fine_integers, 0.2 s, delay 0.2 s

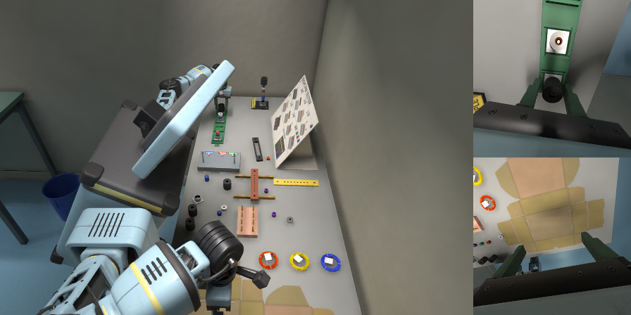R 341 -364 278, 0 0 -100, 0 -100 0, 110. L 244 816 45, 0 0 -100, -99 12 0, 45. Base. Camera 388 -695 983, -3 76 -65, 100 4 0
34070,-36386,27751,31414,8,10,11000,24364,81585,4525,-20775,23551,31,4494,0,0,0

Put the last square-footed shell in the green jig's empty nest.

34059,-36411,27759,31409,12,15,11000,24365,81578,6166,-20726,23571,45,4494,-1,-10,2
